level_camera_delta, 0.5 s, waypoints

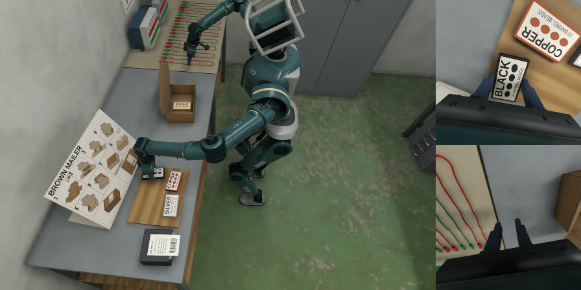R -170 993 1322, -24 97 0, 0 0 -100, 28. L -297 1070 608, 1 100 1, 9 1 -100, 55. Base. Camera 1965, 0 81 58, 100 0 0

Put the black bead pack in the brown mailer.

R500500500 L540437586500502500494 B500500500
